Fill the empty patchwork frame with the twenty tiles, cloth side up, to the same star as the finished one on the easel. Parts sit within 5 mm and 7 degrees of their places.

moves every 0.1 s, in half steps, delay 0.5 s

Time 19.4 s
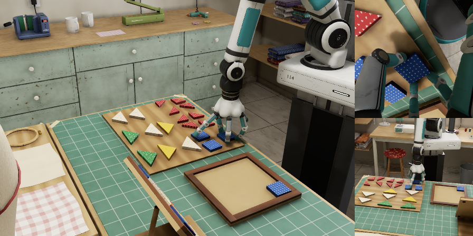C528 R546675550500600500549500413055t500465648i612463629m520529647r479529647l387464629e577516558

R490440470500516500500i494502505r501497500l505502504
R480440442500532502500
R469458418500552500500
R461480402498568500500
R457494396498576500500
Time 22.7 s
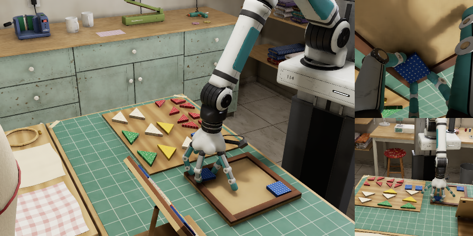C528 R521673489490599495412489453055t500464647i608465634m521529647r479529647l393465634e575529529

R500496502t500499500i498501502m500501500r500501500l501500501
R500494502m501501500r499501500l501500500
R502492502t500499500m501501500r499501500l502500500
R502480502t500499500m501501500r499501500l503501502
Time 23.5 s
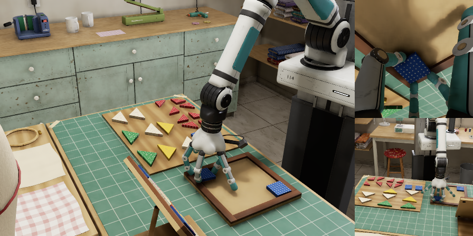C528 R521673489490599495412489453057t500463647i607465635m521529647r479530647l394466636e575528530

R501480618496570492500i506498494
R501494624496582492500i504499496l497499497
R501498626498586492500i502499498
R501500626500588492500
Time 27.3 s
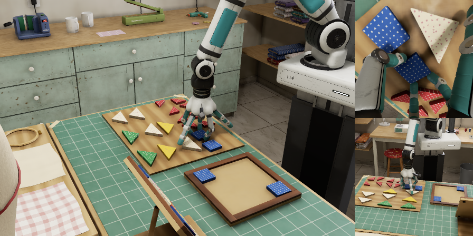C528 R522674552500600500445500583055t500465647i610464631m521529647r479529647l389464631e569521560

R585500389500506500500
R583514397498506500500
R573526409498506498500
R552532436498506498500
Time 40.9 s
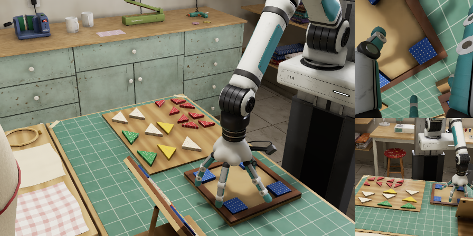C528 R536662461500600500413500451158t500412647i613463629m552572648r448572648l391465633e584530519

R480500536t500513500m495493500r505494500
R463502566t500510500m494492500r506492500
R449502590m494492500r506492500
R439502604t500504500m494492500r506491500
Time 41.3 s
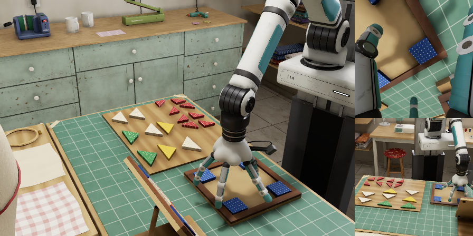C528 R536662461500600500413500451158t500410646i613463629m553572647r448572647l391465633e584530519

R435502611t500503500m494492500r506491500
R435504613t500504500m493491500r506491500
R435504613t500506500m494491500r506491500
R435504613t500507500m494491500r507491500
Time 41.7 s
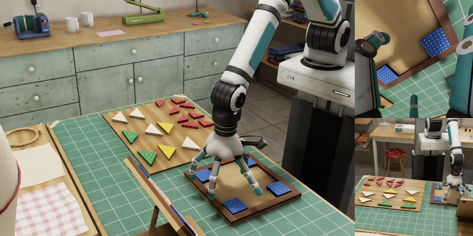C528 R530663470500600500413500451139t500425647i613463629m546564647r454564647l391465633e582529522

R435504613t500508500m494491500r507491500
R435506613t500508500m493491500r507491500
R435506613502500500500t500508500m493491500r507491500
R435506613t500508500m493491499r507490499
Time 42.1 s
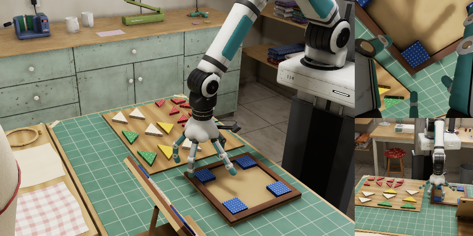C528 R515664496500600499413500451116t500431647i613463629m538552647r462552647l391465633e573527535

R435504611t500508500m493490495r507490494
R437506610t500509500m493490491r507490491
R437506608t500510500m493491489r506491488
R441508604t500511496m497496494r502497494
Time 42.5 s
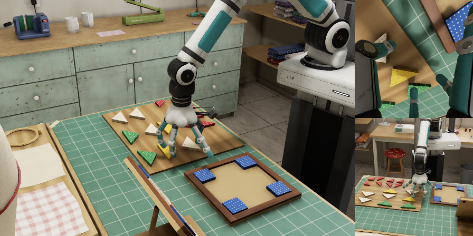C528 R500665520501600499413500451092t500441647i613463629m531542647r470542647l391465633e566528546

R447508592t500511492m498497494r502497495
R463506566t500511488m498498496
R478504540t500509492m500500499r501499500
R492502518t500507498i498501501m497496497r504495497l498499498
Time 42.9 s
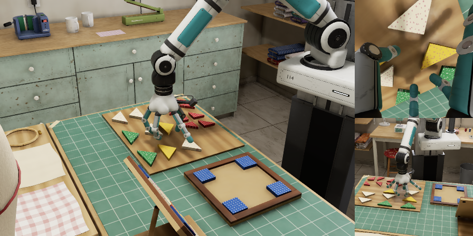C528 R486667544501600499413500451064t500452647i613463629m521529638r479529638l391465633e558533558

Rt500497502i500501500m500499500r501499499l496499496
Rt500499498i500500499r500500499
Rt500502497i502499498m499499499r500500499l496499496
Rt500501498i504498496m500501500r499501500
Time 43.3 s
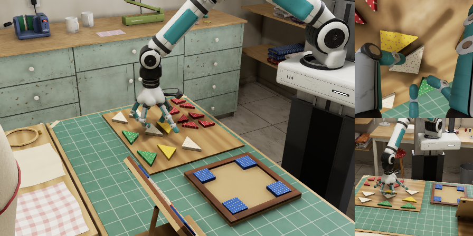C528 R477669559501600500413500451050t500466636i613463629m519526633r481526634l391465633e553538565

Rt500501498i504499496
R504496498
R506496496i503499497
R504498498
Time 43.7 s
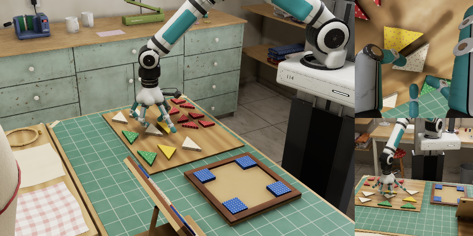C528 R477669560500600500413500451047t500466635i609465632m518525633r482525632l391465633e553539565

R502498500500498500500
hold
hold
R504518500
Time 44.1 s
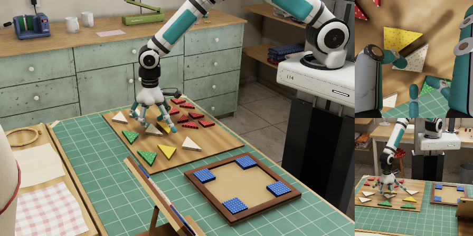C528 R477669559500600500413500451047t500468633i610464632m518525632r482525632l391465633e553539565

R504534500
R504538500
R502528500
R502518500
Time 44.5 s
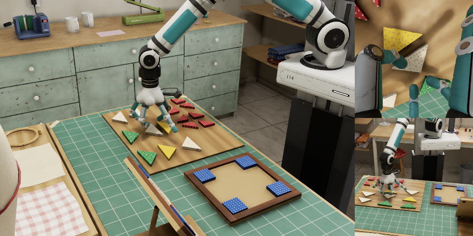C528 R477669559500600500413500450047t500468633i612464630m518525632r482525632l391465633e553538565

R502510500
hold
hold
hold
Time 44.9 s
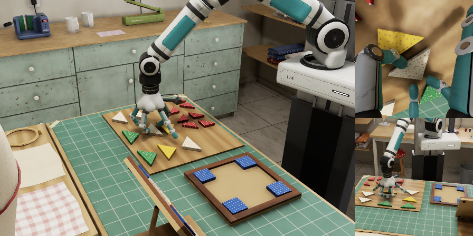C528 R477676559501600500413500450047t500468633i612464630m518525632r482525632l391465633e551543565

Rt500502500i501500499m498497500r502498500
Rt500504500m497496500r503496500
hold
Rm497496500r503496500
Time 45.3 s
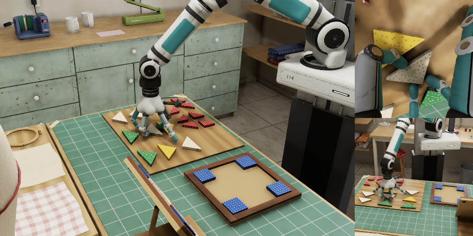C528 R477677559501600500413500450046t500469632i612464630m518525632r482525632l391465633e550544565

Rm497496500r503496500
Rt500502500m500499500r500499500
Rt500504498i500499500m499499498r501499498l498499498
Ri498500502r501499498l500499500
R502490500i497501503l502500501
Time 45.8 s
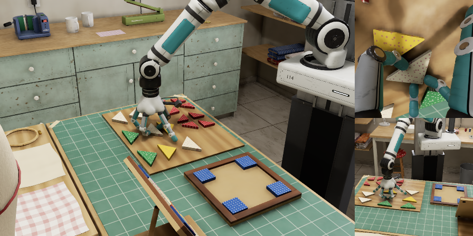C528 R477677559500600500413500450038t500472633i611464631m515521633r484521633l391465633e550544565

R502472500t500502499i497501503l502500501
R516452486500496502500i497501503l502501501
R542434464500486500500l505502504
R568438435500468500500l506502504
R589464413500446500500
R599488403500432500500
R601496401500426498500
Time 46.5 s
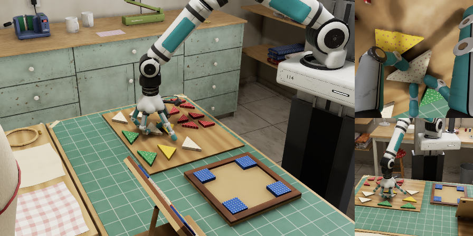C528 R477674559500600500413500450038t500473632i607465634m516521632r484522632l394465635e553540564

R603498401500426498500
R603498401498426500500
R601498403498424500500
R601498403500424498500
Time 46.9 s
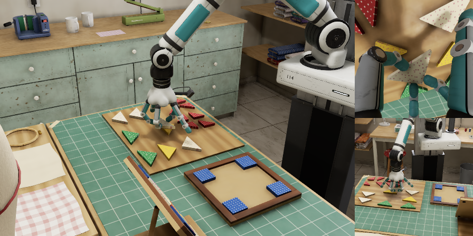C528 R493664544500600500432500427038t500473632i604466637m516521632r484522632l400467639e564527556

R597506405500426498500
R591516411498430498500
R573526431498440498500
R546528458498458500500
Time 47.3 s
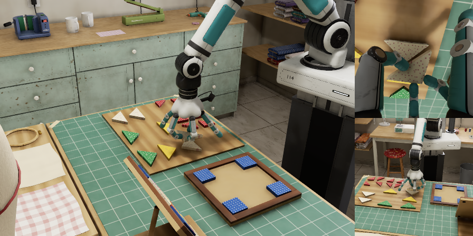C528 R514664523499600500481500402038t500473632i604466637m516521632r484522632l400467639e574521546

R522520482498478500500
R508508496500492500500
hold
hold
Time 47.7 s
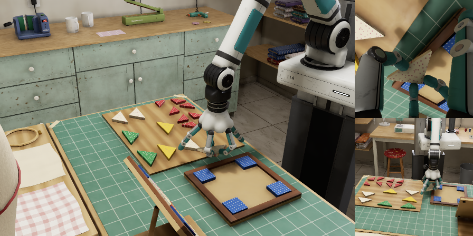C528 R535666503500600500534500406038t500473632i604466637m516521632r484522632l400467639e581520536

R498498502498500498500
hold
R500504502m498500500r502499499
R502516504t500501500l498500499
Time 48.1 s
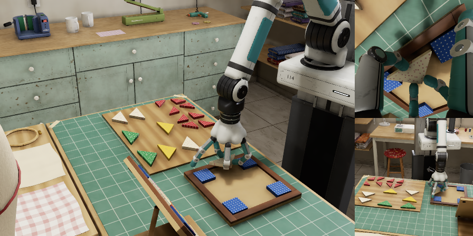C528 R539670499500600501548501412038t500473632i604466637m516521632r484522632l400467639e581521533

R502520504i503499497m499500500r502500499l497499498
R500518504i504499497l496499497
R500512504i504499496r501499500l496499497
R498506504i505499496r500499500l496499497
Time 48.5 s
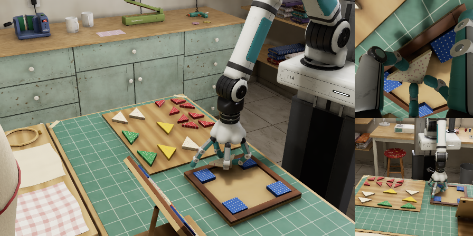C528 R539670498501600500548500412038t500473632i604466637m516521632r484522632l400467639e581522533

R498502504l496499498
R500502504i504499496l497499498
R500502504i503499497
Rl498499498
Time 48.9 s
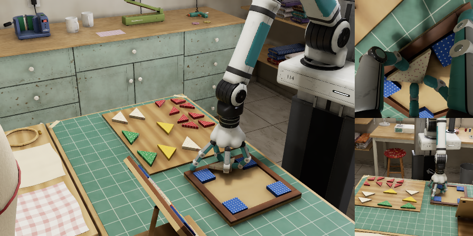C528 R539674499501600500548500412038t500473633i605466636m515522633r485522632l397467637e579524532

hold
hold
Rm500499500
hold
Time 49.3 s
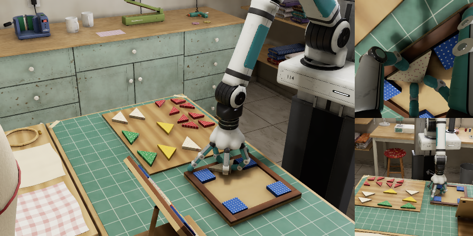C528 R539675499501600500548499412038t500473633i608465634m515522633r485522633l392465634e578525532

R500500504
hold
hold
R500498502
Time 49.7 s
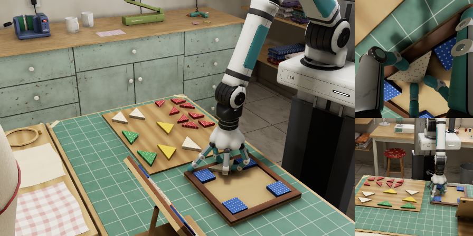C528 R539676499501600500548500412038t500473633i607466635m515522633r485522633l392465634e578525532

hold
Ri503499497
Rt500500499i501500499l499500499
R500496502t500499500i501500500m500501500r500501500l499500500
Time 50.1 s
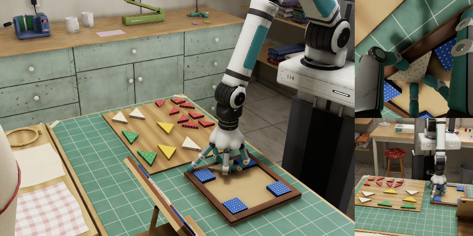C528 R538676499501600500548500412038t500473633i607466635m515522633r485522633l392465633e578525532

R500494502m501501500r499501500
R500490504t500499500l499500499
R500480504t500496500i503499497m503503500r497503500l498499498
R496464506i505498496l497499497
R472450528500506502500i505498496l496499497
R442448552500516500500i504498497l497499497
R419464575500530500500
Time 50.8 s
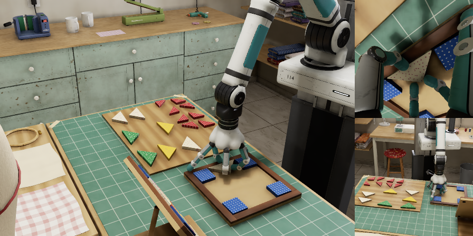C528 R538675500501600500548500412039t500472632i606466635m516523633r484523633l392465633e578524532

R405484587500542500500
R401496591500548500500i501500499
R399498591500552500500
R401498591502552500500
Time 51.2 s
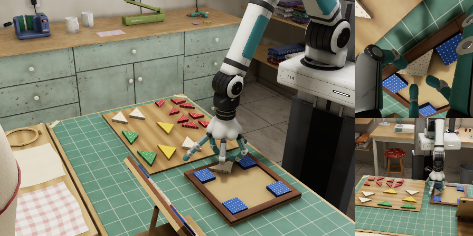C528 R534667503500600500545500411046t500469632i612464631m518525633r482525633l389464630e581521536

R401498591502552502500
R401500591502552502500
R403500591500552502500
R403498589500552502500
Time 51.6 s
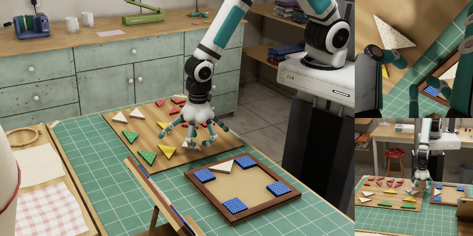C528 R511664523501600499511499401047t500469632i612464630m518525633r482525633l388464629e571523548

R401498589500552500500
R401498589502552500500
R403498589502552502500
R403498589502550502500
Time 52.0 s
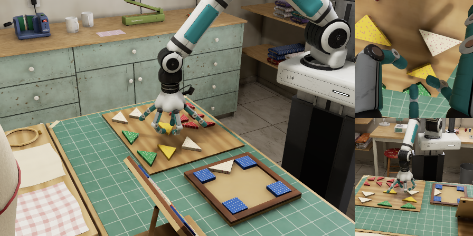C528 R490664543500600499472500404047t500469632i613464629m518525633r482525633l388464629e561530557

R405500587500550502500
R415506577500546502500
R425512567500542502500
R442516552502534502500
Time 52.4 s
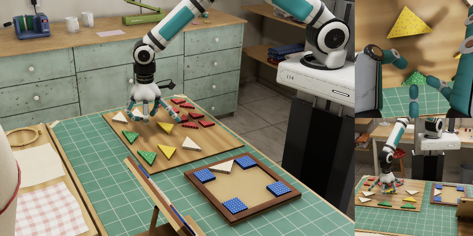C528 R471664559501600500441500419047t500469632i613464629m518525633r482525633l388464629e553539564

R462518536502524502500
R480512518500514504500
hold
hold
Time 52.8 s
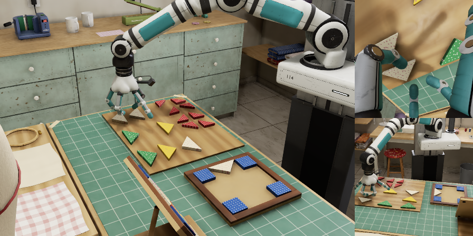C528 R449666579501600499415501448047t500469632i613464629m518525633r482525633l388464629e542562575

hold
R502496500500500500500
hold
R502502500
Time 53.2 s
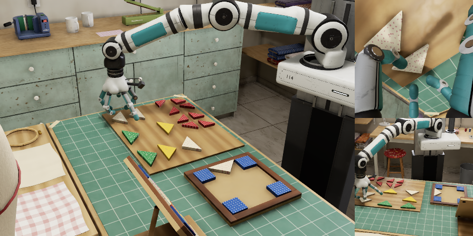C528 R443669584500600500409500459047t500469632i613464629m518525633r482525633l388464629e540573577

R502518500
R504532500
R504534500
R502526500
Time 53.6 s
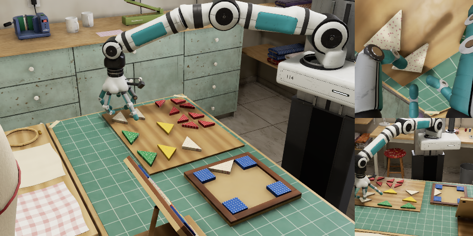C528 R443669584500600500409500459047t500469632i613464629m518525633r482525633l388464629e540573577

R504518500
R504508500
hold
hold
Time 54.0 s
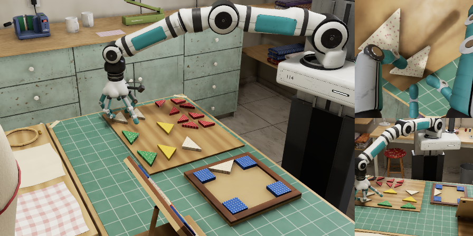C528 R443675584500600500409500459047t500469632i613464629m518525633r482525633l388464629e539577577

R502498498
hold
Rt500501500m498498500r501498500
Rt500504500m497496500r503496500
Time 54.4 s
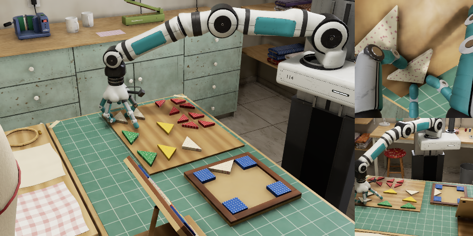C528 R443678584500600500409500459047t500469632i613464629m518525633r482525633l388464629e539579577

Rm497496500
Rm497495500r503496500
Rm500499499r503496500
Rm500500499r503496500
Rt500503499m498498498r501499499
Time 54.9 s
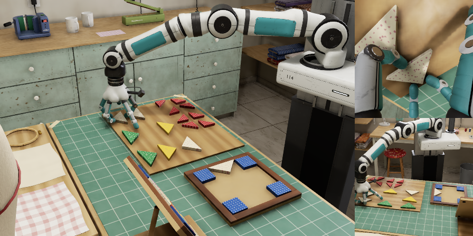C528 R443678584500600500409500459043t500470632i613464629m517524633r482524633l388464629e539579577

Ri496501504l503501503
R504494500i494502505m498497499l504501504
R504480500i494502505l505501504
R508462494500498500500l506502505
R524440472500486500500i495501503r501499499l505502504
R544432448500472500500i496501503l505502504
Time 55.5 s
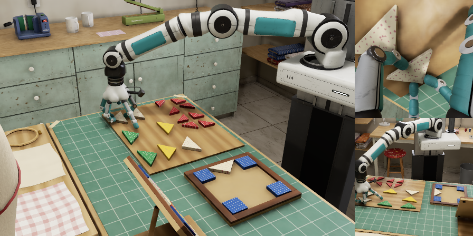C528 R443677584500600500409500459038t500472633i613464629m516522633r485520633l388464629e539579577

R563448422500452500500
R577476405500432500500
R583492395500418500500
R585496393500412500500t500503498i498501501l502500501
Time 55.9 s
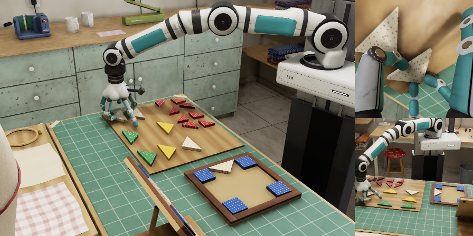C528 R444673583500600500409500458037t500472633i606466635m516521633r485521633l394465635e540570576

R587498391500410498500
R587498391500408498500i498501501l502501501
R585498391500408500500
R585496393500410500500
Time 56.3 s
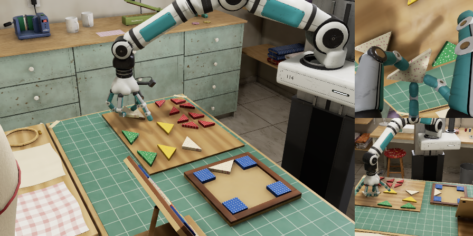C528 R456664568500600500428500430037t500472633i603466637m516521633r485521633l397467637e546553569

R585498393500410500500
R585498393500410498500
R585498393500410498500
R585498393498410498500
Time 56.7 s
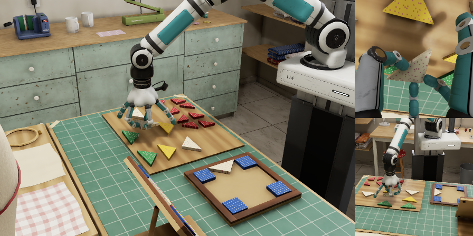C528 R474664545500600500487500401037t500473633i600467639m516521633r485521633l400467639e554539558

R585498393498408498500
R585498393498408500500
R585498393498410500500
R585500393500410500500
